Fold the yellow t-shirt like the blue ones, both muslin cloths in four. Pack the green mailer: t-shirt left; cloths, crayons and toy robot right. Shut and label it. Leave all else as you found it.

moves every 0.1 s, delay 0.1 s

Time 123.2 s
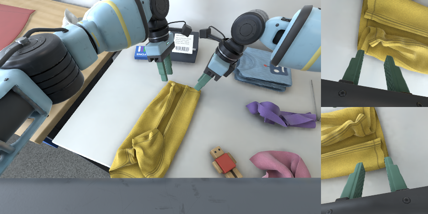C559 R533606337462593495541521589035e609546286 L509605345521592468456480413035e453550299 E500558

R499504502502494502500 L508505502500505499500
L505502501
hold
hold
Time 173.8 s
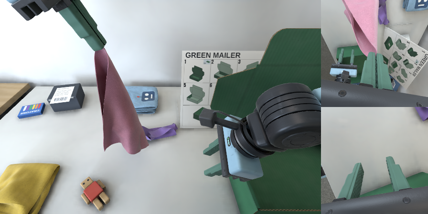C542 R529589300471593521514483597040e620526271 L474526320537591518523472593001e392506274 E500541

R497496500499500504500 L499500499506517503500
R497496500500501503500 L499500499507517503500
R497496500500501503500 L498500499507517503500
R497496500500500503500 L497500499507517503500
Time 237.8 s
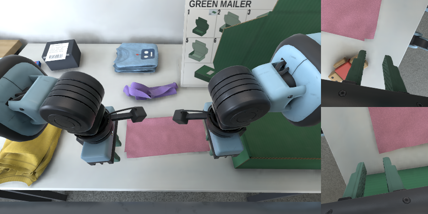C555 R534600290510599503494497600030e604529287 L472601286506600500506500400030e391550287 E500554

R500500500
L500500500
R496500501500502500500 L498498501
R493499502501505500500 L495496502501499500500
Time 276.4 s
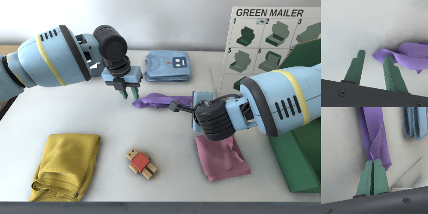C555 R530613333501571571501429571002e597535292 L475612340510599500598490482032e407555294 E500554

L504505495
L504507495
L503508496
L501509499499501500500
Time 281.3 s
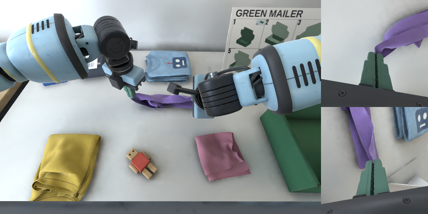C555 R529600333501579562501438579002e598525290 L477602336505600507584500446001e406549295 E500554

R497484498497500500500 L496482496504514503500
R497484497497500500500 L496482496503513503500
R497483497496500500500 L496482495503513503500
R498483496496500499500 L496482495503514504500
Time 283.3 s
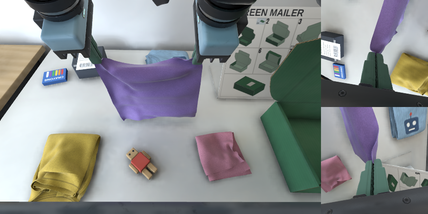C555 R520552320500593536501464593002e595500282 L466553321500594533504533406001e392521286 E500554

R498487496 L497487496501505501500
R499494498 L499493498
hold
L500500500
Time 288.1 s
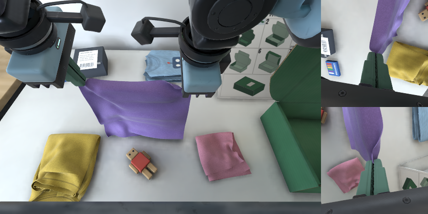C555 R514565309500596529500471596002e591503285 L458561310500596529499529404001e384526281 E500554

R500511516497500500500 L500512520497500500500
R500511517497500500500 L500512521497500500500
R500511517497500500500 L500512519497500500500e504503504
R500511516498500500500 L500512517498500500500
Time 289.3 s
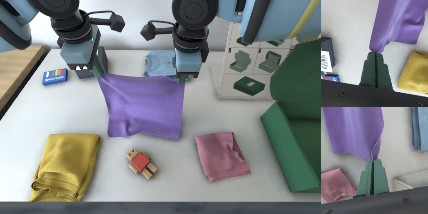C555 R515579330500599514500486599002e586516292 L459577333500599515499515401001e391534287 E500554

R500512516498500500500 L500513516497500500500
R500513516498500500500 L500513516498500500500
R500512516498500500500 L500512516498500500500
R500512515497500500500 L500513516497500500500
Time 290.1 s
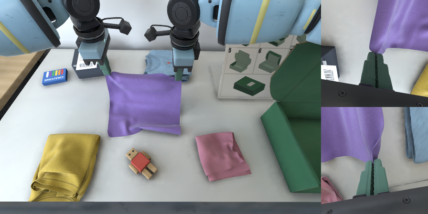C555 R515590343500600506500494600002e579525297 L459588347500600507499507400001e400539292 E500554

R500513515498500500500 L500514515498500500500e513503506
R500512515498500500500 L500514515498500500500e514503506
R501512515 L500513515498500500500e515505506
R500513514499500500500 L500515514e513505505
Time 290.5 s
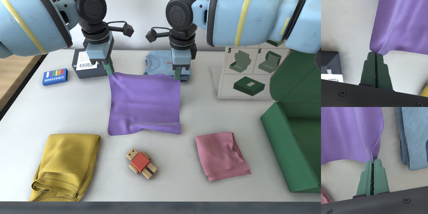C555 R515596350500600502500498600002e573530298 L459594354500600503499503400001e405542295 E500554

R500512513499500500500 L500513513499500500500e513505505
R500510511499500500500 L500510511499500500500
R500507508499500500500 L500507508499500500500
R500505506 L500506506
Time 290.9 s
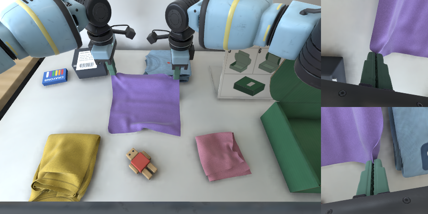C555 R515601355500600500501500600002e568534299 L459599359500600501499501400001e411544297 E500554

R500503503
L500501501
R500500500
hold
hold
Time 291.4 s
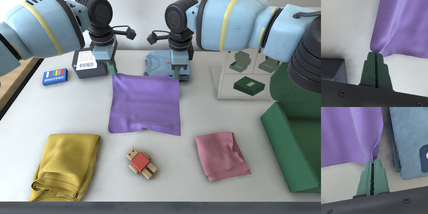C555 R515602356500600500500500600002e566536299 L459601361500600501499501400001e413545297 E500554

hold
R500503500 L500504499
R500506500502500500500 L500508499501500500500
R500509499503501500500 L500512498502500500500
R500510497503501500500 L501513496503500500500
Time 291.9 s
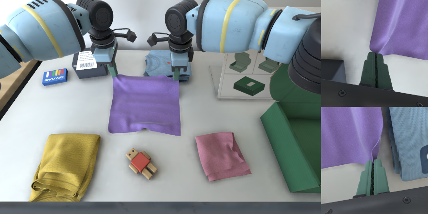C555 R515604356500600502501498600002e567536299 L459603360500600502499502400001e413546297 E500554

R500510495504500500500 L500512494505500500500
R500509493506500500500 L500511492506500500500
R500508489507500500500 L500509487506500500500
R500507484507500500500 L500507484507500500500
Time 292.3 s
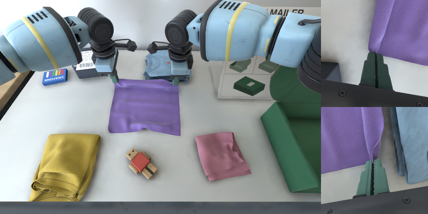C555 R515608354500600510501490600002e571537299 L459608357500600509499509400001e408549295 E500554

R499504481507500500500e516490497 L500503483507500500500
R500501481506500500500 L500501482507500500500e481498491
R500500481505500501500 L500500482506500500500
R500500482505500501500 L500500482505501500500
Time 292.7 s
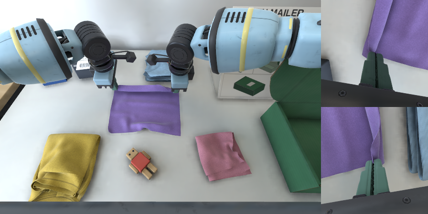C555 R515609346501598520501480598002e578533298 L459609350500598520499520402001e399549291 E500554

R500500482505500500500 L501501482505500499500
R500500482505500499500 L500500482505500499500
R500500481505500500500 L500500482504500500500
R500500481504500500500 L500500482504500501500
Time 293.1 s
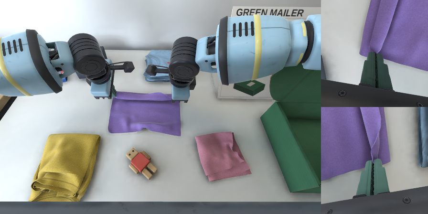C555 R515609338501596528501472596002e582531297 L459609342501596528499528404001e392550288 E500554

R500500482504500500500e504492498 L500500482505500500500
R500500482504500500500 L500500482505500500500
R500500482504500500500 L500500482504500500500
R500502481504500500500 L500501482504500500500
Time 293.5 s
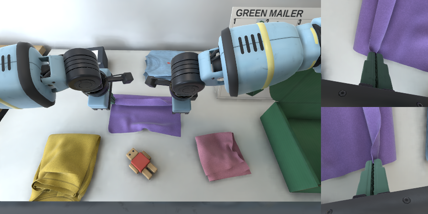C555 R514610331500594534501466594002e584529296 L459610334500594535499535406001e388550285 E500554

R500501482504500500500 L500501482504500500500
R500501482504500499500 L500502482504500500500e493500495
R500502482504500499500 L500502482504501500500
R500503482503500500500 L500502483503500500500
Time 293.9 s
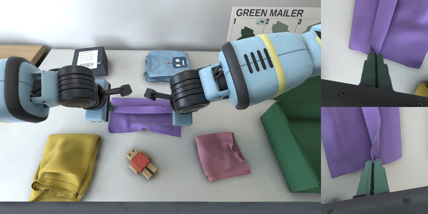C555 R514610323501591541501459591002e585528296 L459610326501591541499541409001e385551282 E500554

R500503485502500500500e497498501 L500503485502500500500
R500504487502500500500 L500504487502500500500
R500503490502500500500 L500503490502500501500e498501498
R500502493 L500502493502500501500e500497499
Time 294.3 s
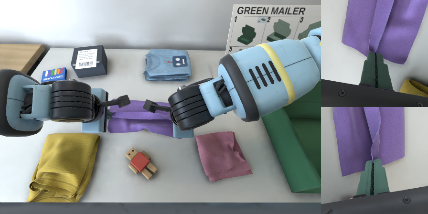C555 R514610316501590544501456590002e584527296 L458610319501590544499544410001e383552280 E500554

R500502496 Le500500499
hold
hold
R500500500
R500500500501500500500
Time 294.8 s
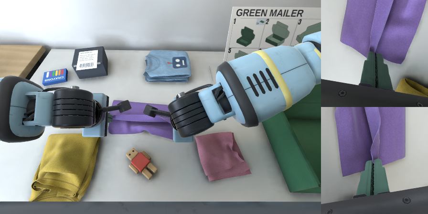C555 R514612315501590545501455590002e583528296 L458612318500589545499545411001e383553280 E500554

hold
hold
hold
R500500498 L500500498501500500500
R500501496501500500500 L500501496
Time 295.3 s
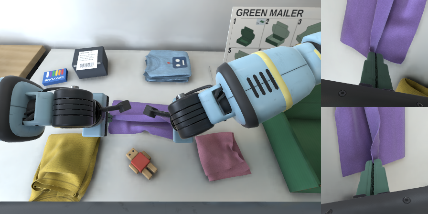C555 R514612315501589545501455589002e583528296 L458612319500589545499545411001e383553280 E500554

R500502494 L501502495501500500500
R501502493502499500500 L501502494502500499500
R501503492 L501502494502500499500
R501503490502500500500 L501503493502500500500
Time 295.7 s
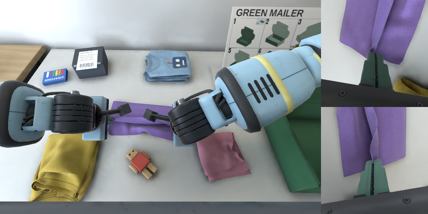C555 R514613313501588547501453588002e583529296 L459613316501588547499547412001e382554279 E500554

R500504490502500500500 L502504493502500500500
R500504491502500500500 L502504493
R501504492 L501503493501500500500
R501503492 L501503494
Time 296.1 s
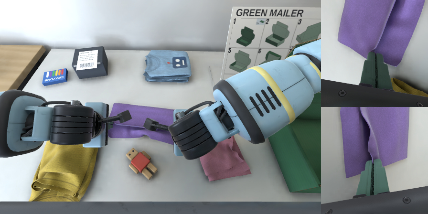C555 R514614308500587550501450587002e581531297 L459614313501587549500549413001e382556279 E500554

R500503493 L501503496501500500500
R500502496 L501502497
R500501498
hold
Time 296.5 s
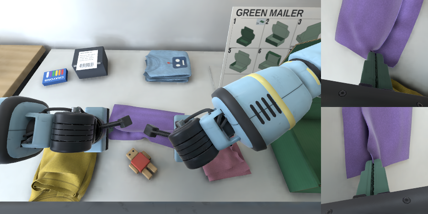C555 R515615306500587550501450587002e581532297 L460615311501587550499550413001e382557279 E500554

hold
hold
R500497501 L500497501
R500493502499500500500 L500493502499500500500
R501490503498500500500 L500488504498500500500
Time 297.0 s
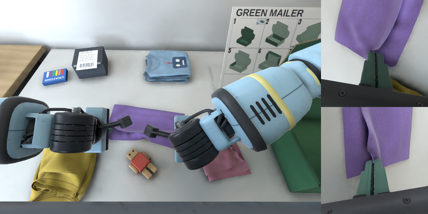C555 R515615306500587550501450587002e581532297 L460615312501587550499550413001e382557279 E500554

R501488505498500500500 L500486506497500501500
R501487506497500500500 L500484508497500501500
R500486507496500500500 L500483509496500500500
R500486508495500500500 L500483511495500500500e500485504
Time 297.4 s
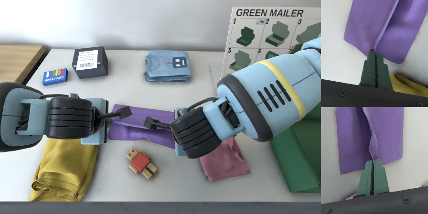C555 R515610308500588547501453588002e583528296 L460609314500589546499546411001e383553280 E500554

R500487509495500500500 L500484513495500500500e502485505
R500489510495500500500 L500484514494500500500
R501489511494500500500 L500485515494500500500
R501489513494500500500 L500486516494501500500
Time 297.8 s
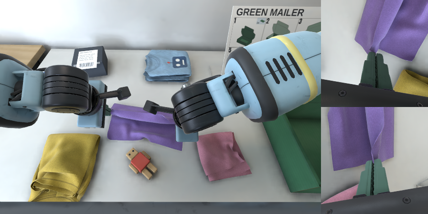C555 R515604311500592540501460592002e586524294 L460601319500592539499539408001e384547282 E500554

R500490513494500500500 L500487516494501500500
R500490513495500500500 L500487516495500500500
R500490514495500500500 L500487516495500500500
R500491513496501500500 L500488514496500500500
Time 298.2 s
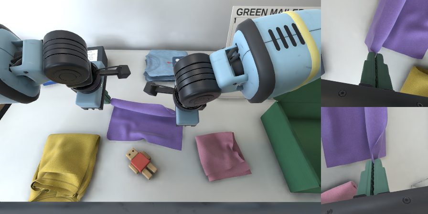C555 R515599317500595531501469595002e588522293 L460595326500595531498531405001e386543284 E500554

R500492511496501500500e499494499 L500490512497500500500
R500494509497500500500 L500492509497500500500
R500496507 L500494507
R500498504499500500500 L500497504
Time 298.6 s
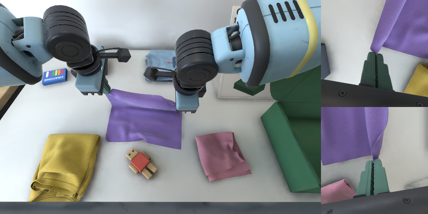C555 R515596321500597525501475597002e588520293 L460591331501597525498525403001e389541286 E500554

hold
hold
hold
hold
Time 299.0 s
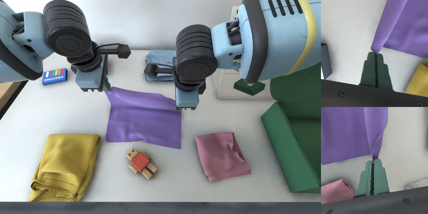C555 R515595322500597525501475597002e588520293 L460590332500597525498525403001e389541286 E500554

hold
R500495503 L499495501499500500500
R499491507 L499491503
R499491507 L499491502500499500500
R499495503501499500500 L499494499
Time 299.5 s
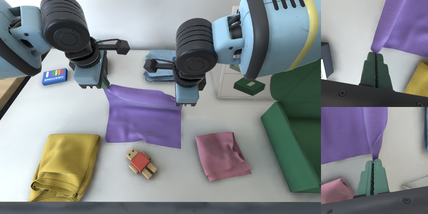C555 R515593324500597525501475597002e588519293 L460587333500597524499524403001e389540286 E500554

R500499494503499500500 L500499491502500500500
R500503486504500500500 L500504482504500500500
R500506480504500500500 L500507475504500500500e489501492
R500508478504500500500 L500509473504500500500e490501492
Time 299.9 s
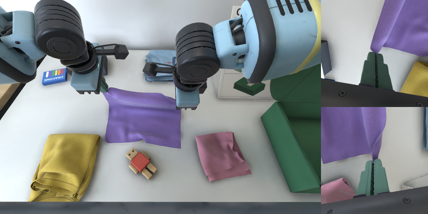C555 R515593321500596529501471596002e588519293 L459588328500596528499528404001e387540285 E500554

R500510480504500500500 L500510474504500500500
R500511481504500500500 L500511476505500500500
R500512482505500500500 L500513479505500500500
R500512483505500500500 L500514481505500500500
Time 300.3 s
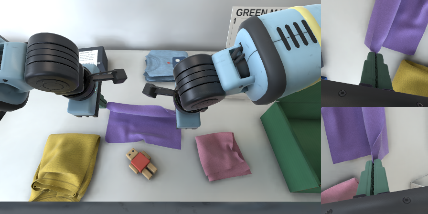C555 R515598311500593537501463593002e587520293 L459593316500593536499536407001e383543281 E500554

R501514484504500500500e492505503 L500516482505500500500
R501515485504500500500e490505503 L500517484504500500500
R500516487505500500500 L500519485504500501500e500511499
R500516489505500500500 L500520487505500501500e501510499
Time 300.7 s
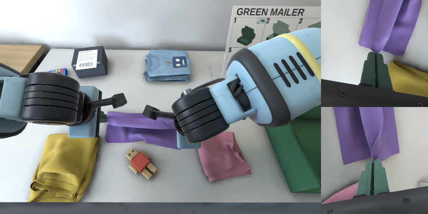C555 R515603305500591542501458591002e585521294 L459599309500591541500541409001e382546280 E500554

R500516491504500500500 L501521489504500500500
R501518493503500499500 L500522490503500500500
R500514495502500500500 L500519493503500500500
R500512496502500500500 L500517495502500500500
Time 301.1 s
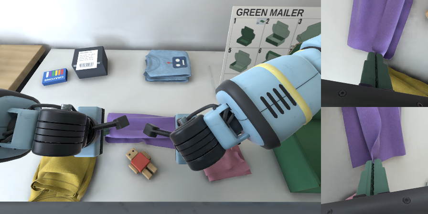C555 R515611302501588548501452588002e581526296 L459609305500588547499547412001e382552280 E500554

R500509498502500500500 L500514497502500500500
R500507499502500500500 L500511499502501500500
hold
L500501500501500500500
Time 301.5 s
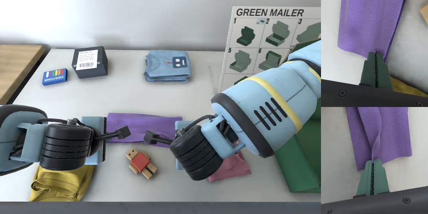C555 R515615301500587550501450587002e579531297 L459615304500587549499549413001e382557279 E500554

hold
R500500500
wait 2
L499500498
R500501500 L498501495
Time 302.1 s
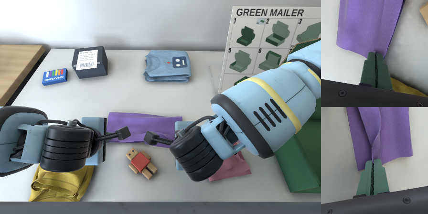C555 R515615301500587550501450587002e579531297 L459614304500587550499550413001e382557279 E500554

L498501492
R501502499 L498501491
L498501492
L499501493
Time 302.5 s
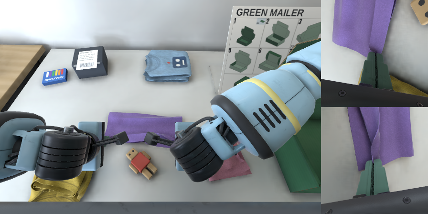C555 R515615301500587550501450587002e579531297 L458615300500587550499550413001e381558277 E500554

hold
hold
hold
R500500500500500500506 L500499500500500499510
R500500499500501500513 L500499500500500499514
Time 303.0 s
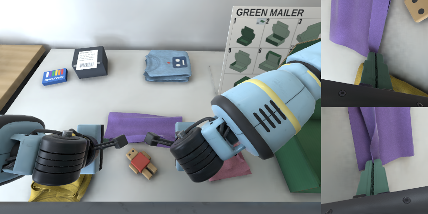C555 R515615301500587550501450587002e579531297 L458615299500587550499550413001e381558277 E500554

hold
R499499499500500500518 L501500500500500500505
hold
R500499499
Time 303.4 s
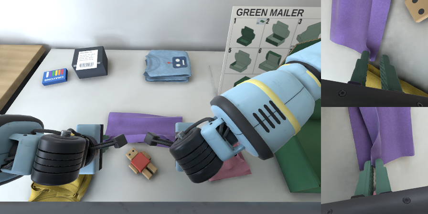C555 R515615300501587550501450587019e578531298 L458615299501587550499550413020e381558277 E500554

hold
hold
hold
hold
R499500499497500500500 L500500497498500500500
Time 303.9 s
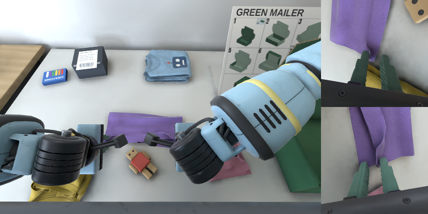C555 R515615300501587550501450587020e578531298 L458615299501587550499550413020e381558277 E500554

R499500497495500500500 L500499495495500500500
R499501495493500500500 L500500493492501500500
R499501492492500500500 L499501492490501500500
R499500490490500500500 L499500491488500500500e501490502
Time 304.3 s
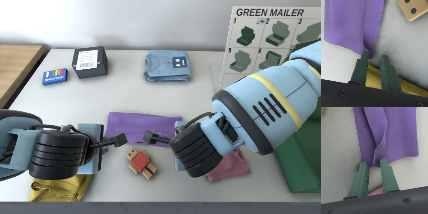C555 R514615298501591541501459591020e580531297 L458615296501592540499540408020e380557277 E500554

R499500487488500500500 L500500489486500501500e502491504
R499499484486500500500 L500499486485500500500
R500498482485500500500 L500499486486500500500
R501495486488501500500 L499495490489499500500
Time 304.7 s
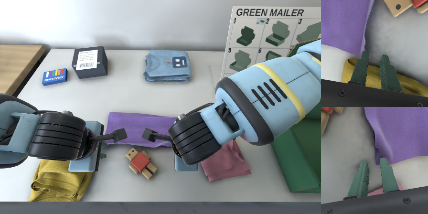C555 R514615292501597525501475597020e582530297 L458615291501597522499522403020e380554278 E500554

R501492491491502500500 L500491494492498500500
R502486495493502500500 L500486497494498500500
R502481497495502501500 L500483498495498500500
R504482498497504501500 L500483499497495500500
